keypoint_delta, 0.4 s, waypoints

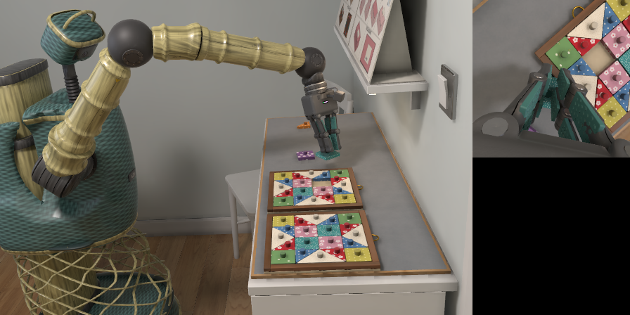R 210 544 1394, 17 94 -29, -88 1 -47, 11. Base. Camera 629, -3 37 93, 100 9 0

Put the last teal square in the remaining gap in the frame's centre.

R488501426463500478479499503
